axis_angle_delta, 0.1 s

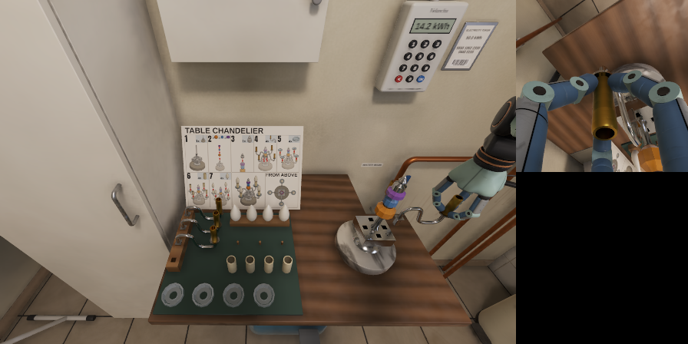R 420 -283 196, 0 -1 -100, -50 87 0, 12, tips 0 -13 146, 13 8 146, -13 7 146. Base. Head 0 41. Camera 60 210 636, 75 0 -66, 0 -100 0

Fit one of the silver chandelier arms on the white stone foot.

position: 0.0 0.9 -0.3; rotation: 0.70 0.01 0.71 0.7; gripper: 0.0; thumb: 0.0 1.8 -1.0; index: -2.5 -1.3 -1.7; middle: 2.5 -1.5 -1.9
base: 0.0 0.0 0.0
